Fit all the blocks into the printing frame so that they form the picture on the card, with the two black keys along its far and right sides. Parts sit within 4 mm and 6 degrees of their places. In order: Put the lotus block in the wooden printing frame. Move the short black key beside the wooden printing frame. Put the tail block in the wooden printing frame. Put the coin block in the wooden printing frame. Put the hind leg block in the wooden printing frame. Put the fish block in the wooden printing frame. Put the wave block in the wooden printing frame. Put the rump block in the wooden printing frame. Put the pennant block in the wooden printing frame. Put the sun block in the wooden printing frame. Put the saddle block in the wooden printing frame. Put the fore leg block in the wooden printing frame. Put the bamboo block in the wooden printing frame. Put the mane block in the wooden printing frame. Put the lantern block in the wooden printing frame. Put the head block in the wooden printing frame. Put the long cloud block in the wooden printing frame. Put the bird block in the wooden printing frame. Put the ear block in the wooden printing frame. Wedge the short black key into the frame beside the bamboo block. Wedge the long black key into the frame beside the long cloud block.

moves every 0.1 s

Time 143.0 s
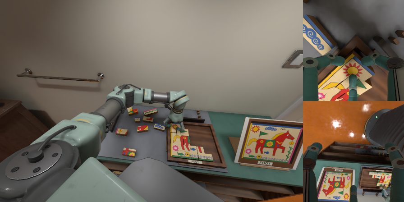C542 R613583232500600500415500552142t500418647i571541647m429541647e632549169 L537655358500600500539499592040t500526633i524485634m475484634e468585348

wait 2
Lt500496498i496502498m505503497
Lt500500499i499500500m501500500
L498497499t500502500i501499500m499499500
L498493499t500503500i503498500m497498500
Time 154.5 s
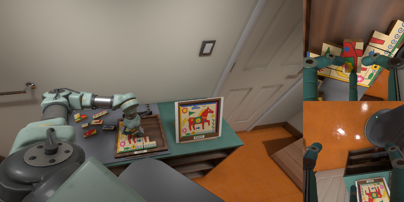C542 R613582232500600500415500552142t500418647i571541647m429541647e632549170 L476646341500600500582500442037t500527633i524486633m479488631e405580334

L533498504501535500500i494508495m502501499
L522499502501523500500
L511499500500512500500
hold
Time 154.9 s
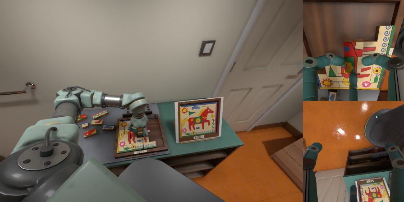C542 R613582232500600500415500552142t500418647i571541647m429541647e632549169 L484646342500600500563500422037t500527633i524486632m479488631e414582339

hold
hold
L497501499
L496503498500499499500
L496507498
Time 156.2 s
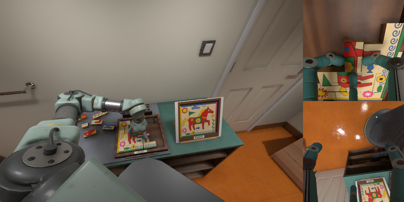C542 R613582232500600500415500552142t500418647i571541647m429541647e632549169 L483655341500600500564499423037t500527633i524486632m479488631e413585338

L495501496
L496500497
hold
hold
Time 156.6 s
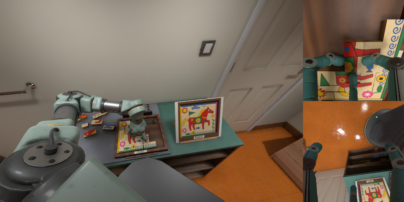C542 R613582232500600500415500552142t500418647i571541647m429541647e632549169 L482655340501600500564500423037t500527633i524486632m479488631e412585337

Lt500495498i495506497m501500500
L499499499500500501500t500498499i498502499
L499497499t500501500i501500500m499500500
L498493499t500503500i502499500m498499500
L493486501500498500500t500504500i503498501m496498500
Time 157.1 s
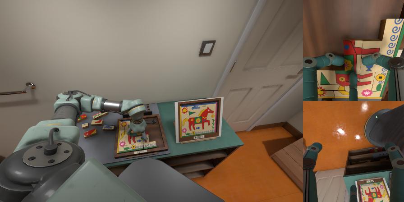C542 R613582232500600500415500552142t500418647i571541647m429541647e632549169 L482654340500600500564500423039t500529633i525485632m478487631e413585337

L486480505500495500500t500504500i503498500m495497500
L472477510500490500500i501499500m496498501
L458477515500484500500t500501500m497498501
L444481520500479500500m498499501
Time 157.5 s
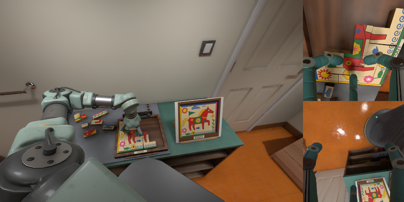C542 R613582232500600500415500552142t500418647i571541647m429541647e632549169 L472647344500600500573500432046t500532633i527484633m474485632e405579335

L435487524500476500500
L430493526500474500500
L429496526500474500500
L430498526501474500500
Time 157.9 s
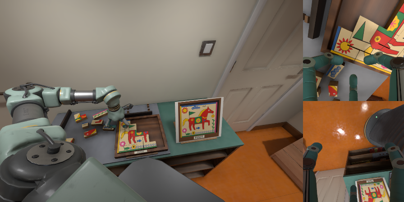C542 R613582232500600500415500552142t500418647i571541647m429541647e633549170 L449645353500600499590500457047t500532633i527484633m473484632e390568324

L430498526501474500500
L430499526501473500500
L431498525500474500500
L436499523500476500500
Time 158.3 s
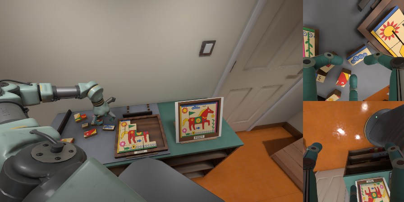C542 R614582232500600500415500552142t500418647i571541647m429541647e633549170 L425645362500600500599500487047t500532633i527484633m473484632e382559315

L443499520500479500500
L457499515501484500500
L471498510501489501500
L486498504
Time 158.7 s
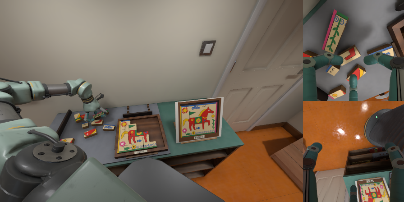C542 R614582232500600500415500552142t500418647i571541647m429541647e633549170 L411645367500600500600500505047t500532633i527484633m473484632e380555312

hold
L499499499500500500500
L500499499
hold
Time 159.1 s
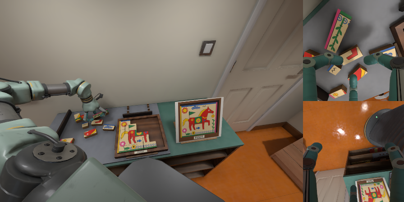C542 R614582232500600500415500552142t500418647i571541647m429541647e633549170 L410645368500600500600500507047t500532633i527484633m473484632e380555312

hold
L500502499
L500507499
L500514498
L500519498
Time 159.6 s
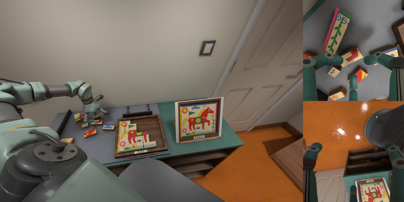C542 R614582232500600500415500552142t500418647i571541647m429541647e633549170 L410648368500600500600500507047t500532633i527484633m473484632e380556313

L500522498
L500523498
L500520498
L500516498
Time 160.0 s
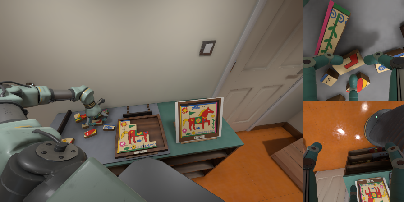C542 R614582232500600500415500552142t500418647i571541647m429541647e633549170 L410656368500600500600500507047t500532633i527484633m473484632e381559314

L500511499
L500507499
L500503499
hold
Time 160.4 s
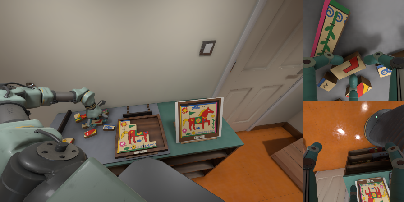C542 R614582232500600500415500552142t500418647i571541647m429541647e633549170 L410659367500600500600500507047t500532633i527484633m473484632e382561315

hold
Lt500496500i496503500m503502500
Lt500489500i490506500m510506500
Li490506500m510506500
Lt500499500i498501500m502501500
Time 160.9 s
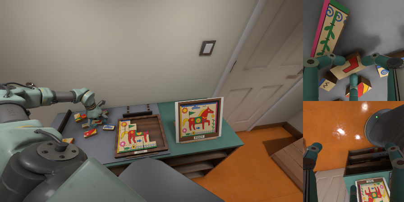C542 R614582232500600500415500552142t500418647i571541647m429541647e633549170 L410659367500600500600500507037t500526634i524487634m476487634e382561315

Lt500499498i496502496m503501496
Lt500497497i493503494m506502494
Lm507503495
Li492503495m508503496
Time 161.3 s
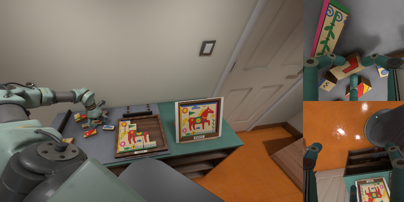C542 R614582232500600500415500552142t500418647i571541647m429541647e633549170 L410659367500600500600500507037t500525632i524487633m476487632e382561315

hold
hold
L500496499m508502496
L500492499i492502496
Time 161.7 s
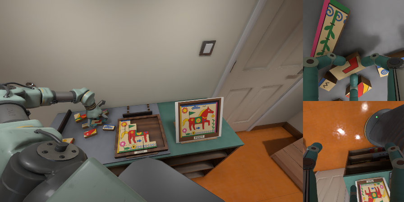C542 R614582232500600500415500552142t500418647i571541647m429541647e633549170 L410659367500600500600500507037t500525632i524487632m476487632e382561315

L500484500
L501477499500499500500m509502496
L506472498500496500500
L514472495500492500500
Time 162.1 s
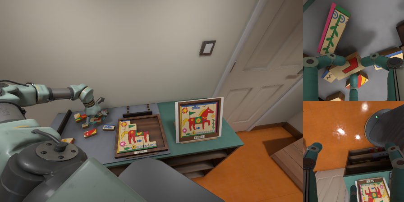C542 R614582232500600500415500552142t500418647i571541647m429541647e633549170 L411651367500600500600500509037t500525632i524487632m476487632e381558314

L530477491500485500500i491502496
L545484487500477500500
L560491484500469500500
L569496481500464500500
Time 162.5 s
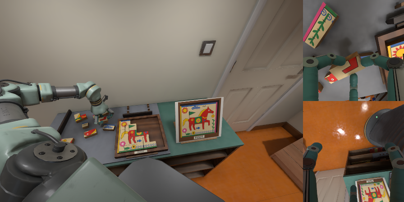C542 R614582232500600500415500552142t500418647i571541647m429541647e633549170 L426646363500600500593500536037t500525632i524487632m476487632e382559315

L574498480500462500500i491501496
L575499479500461499500e528530529
L575499480500460499500
L575498480500460499500
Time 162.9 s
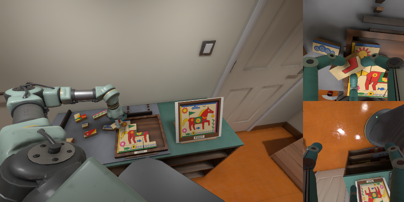C542 R613582232500600500415500552142t500418647i571541647m429541647e633549170 L452646356500600500567500574037t500525632i524487632m476487632e390569324

L575498479499460500500t500498499
L575499479499460500500
L574499479500460500500
L573499480500461500500
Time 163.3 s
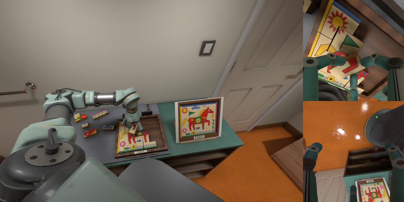C542 R613582232500600500415500552142t500418647i571541647m429541647e633549169 L478647349500600500526500597037t500525632i524487632m476487632e406581335

L568498481500464500500i490501496
L560498484500468500500t500499500
L545499487500476500500m509501496
L530499491500484500500e531509508
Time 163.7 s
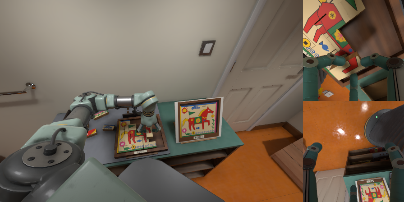C542 R613582232500600500415500552142t500418647i571541647m429541647e632549169 L498646344500600500490500599037t500525632i524487632m476487632e426591341

L514499495500492499500e516501505
Lm510501495
hold
L499498500500500500500
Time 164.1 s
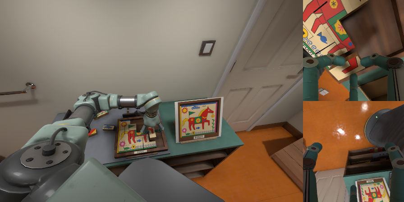C542 R613582232500600500415500552142t500418647i571541647m429541647e632549169 L500646344500600500485500599037t500525632i524487633m476486632e430591343

Li491501496
hold
L499500499
L499501500
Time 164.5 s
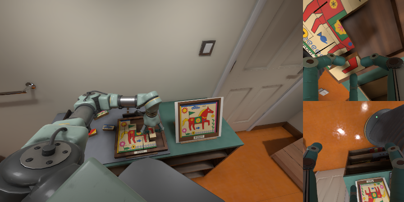C542 R613582232500600500415500552142t500418647i571541647m429541647e632549169 L500646344500600500485500599037t500525632i524487633m476486632e430591343

L499503501500501500500
L499507502
L499511501
L499514500
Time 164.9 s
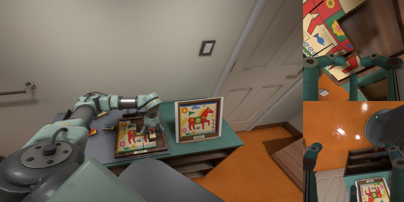C542 R613582232500600500415500552142t500418647i571541647m429541647e632549169 L500649344500600500486500599037t500525632i524487633m476486632e430592342

L499514499
L499513499
L499511499
L498508498
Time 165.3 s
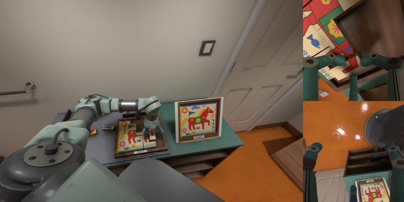C542 R613582232500600500415500552142t500418647i571541647m429541647e632549169 L500654344500600500486500599037t500525632i524487633m476486632e430594341

L497505497
L496502496
L496500496
L497500497
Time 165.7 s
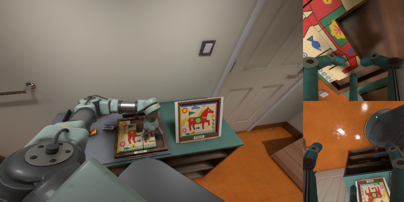C542 R613582232500600500415500552142t500418647i571541647m429541647e632549169 L499655343500600500486500599037t500525632i524487633m476486632e429595340

hold
Li490501495
hold
Li491501496
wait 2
Li495500498m505501498
Li499500500m501500500
Lt500502500i501499500m499499500
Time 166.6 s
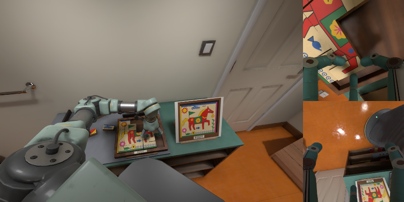C542 R613582232500600500415500552142t500418647i571541647m429541647e632549169 L499655343500600500486500599037t500525632i524487632m476486633e429595340

Lt500503500i503498500m497498500
Lt500505500i504498500m496498501
Lt500503500m498499500
Li503499500
Li502499500
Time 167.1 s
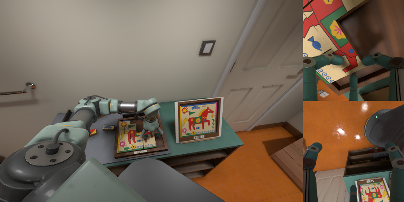C542 R613582232500600500415500552142t500418647i571541647m429541647e632549169 L499655343500600500486500599045t500529632i527485632m473485633e429595340

hold
Li501499501
L499497500i501499501
L499495499
L495490501500499500500
L490484504500497500500t500502500i499500500
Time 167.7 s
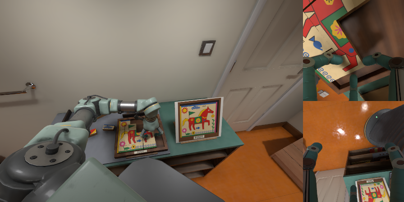C542 R613582232500600500415500552142t500418647i571541647m429541647e632549169 L499654343500600500486500599046t500529632i528484633m473485633e429595341

L478478512500493500500
L464476519500488500500
L448478527500483500500
L436484533500479500500
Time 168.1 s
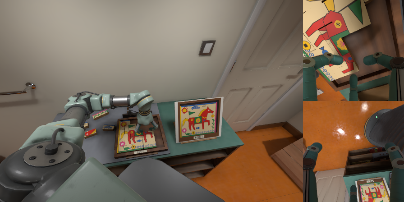C542 R613582232500600500415500552142t500418647i571541647m429541647e632549169 L489647349500600500474500597047t500531632i528484633m473485633e419589339

L430490537500477500500
L428495538500476500500
L428498539500476500500
L427499539501476500500
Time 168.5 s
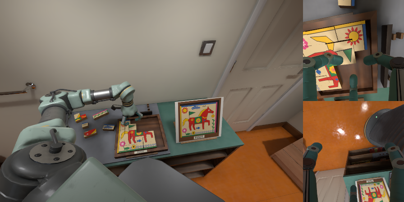C542 R613582232500600500415500552142t500418647i571541647m429541647e633549169 L465645362500600499448501586047t500531632i528484633m473485633e402581331

L427499539501476500500
L427498538501476500500
L428498538500476500500
L428498538500476500500
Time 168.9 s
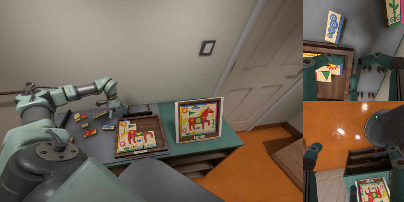C542 R613582232500600500415500552142t500418647i571541647m429541647e633549170 L440645376500600500426500567047t500531632i528484633m473485633e392573325

L431499536500477500500
L437499533501479501500
L449499527501483501500
L464498519501488501500
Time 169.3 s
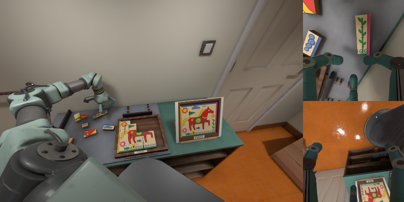C542 R613582232500600500415500552142t500418647i571541647m429541647e633549169 L418645388500600500411500546047t500531632i528484633m473485633e391572324

L479498510500493500500
L490498504
hold
hold
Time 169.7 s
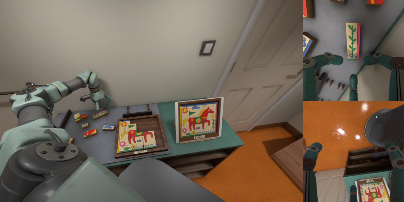C542 R613582232500600500415500552142t500418647i571541647m429541647e633549169 L412645391501600499408501540047t500531632i528484633m473485633e392572325

hold
L501503499501500501500
L501507499
L501514499
L501519499
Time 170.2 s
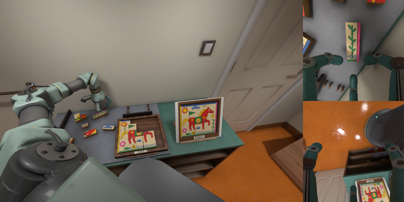C542 R613582232500600500415500552142t500418647i571541647m429541647e633549170 L412647391500600500408500540047t500531632i528484633m473485633e392573325

L501522499
L501523499
L500520499
L500516499
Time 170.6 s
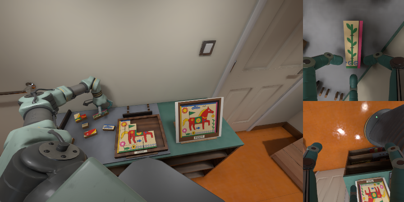C542 R613582232500600500415500552142t500418647i571541647m429541647e633549169 L413655391500600500409500540047t500531632i528484633m473485633e394577325

L499510498
L500507499
hold
hold
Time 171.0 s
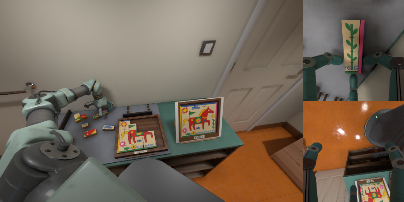C542 R613582232500600500415500552142t500418647i571541647m429541647e633549169 L413659391500600500408500540047t500531632i528484633m473485633e395579326

hold
Lt500497501i497502500m504502500
Lt500489501i490506500m510506500
Lt500490500i490506500m510506500
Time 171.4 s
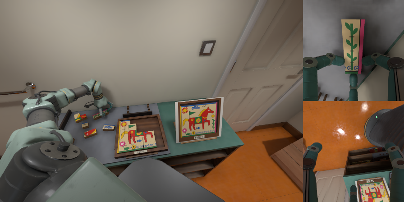C542 R613582232500600500415500552142t500418647i571541647m429541647e633549169 L413659391500600500408500540038t500527634i524485634m478487633e395579326

Lt500499499i498502499m501501499
Lt500498497i497503496m501501497
Lt500496495i494505494m504502495
Lt500494497i493505495m506502497
Lt500494497m505502498
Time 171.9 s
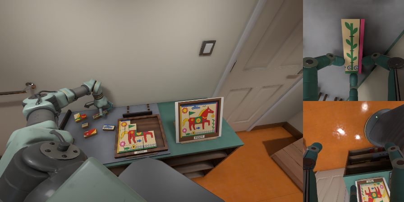C542 R613582232500600500415500552142t500418647i571541647m429541647e633549169 L413659391500600500408500540037t500527633i524485633m478488631e395579326

hold
Li493506496
Lm504502499
hold
L500498498
L500495498
L500492498
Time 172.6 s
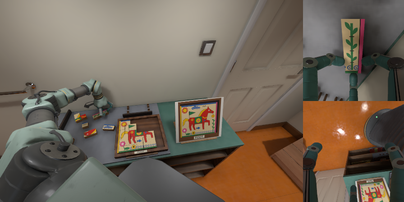C542 R613582232500600500415500552142t500418647i571541647m429541647e633549169 L413658391500600500408500540037t500527633i524485633m479488632e394579325

L500484499
L501478499
L505472496500503500500i494507496
L512472491500507500500
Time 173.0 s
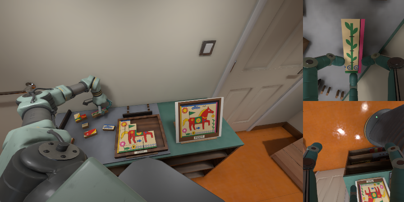C542 R613582232500600500415500552142t500418647i571541647m429541647e633549169 L414651390500600500409500542037t500527633i524485633m479488632e393576325

L525477483500515500500
L538484475500523500500
L551492467500530500500
L558496462500535500500
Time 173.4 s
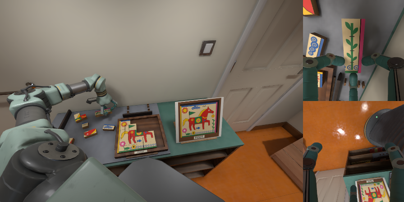C542 R613582232500600500415500552142t500418647i571541647m429541647e633549170 L427647382500600501424499565037t500527633i524486633m479488632e390572323

L562498460499537500500
L564499459499538500500
L564499459499538500500
L564499459500538500500i494508495m503501499
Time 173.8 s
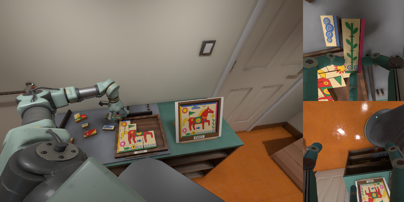C542 R613582232500600500415500552142t500418647i571541647m429541647e633549170 L449647368499600500460499592037t500527633i524486633m479488632e393575326

L564499459500538500500
L564499459499538499500
L564499460499538500500
L563498460499537500500
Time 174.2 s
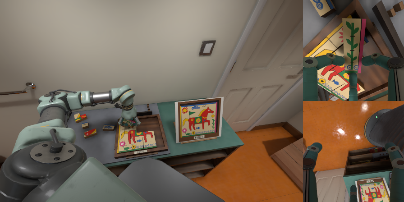C542 R613582232500600500415500552142t500418647i571541647m429541647e633549170 L471647354499600500505500600037t500527633i525486633m479487632e403582332

L563498460500537500500
L563499459500537499500m501502499
L563499459499538499500
L562499460499537500500
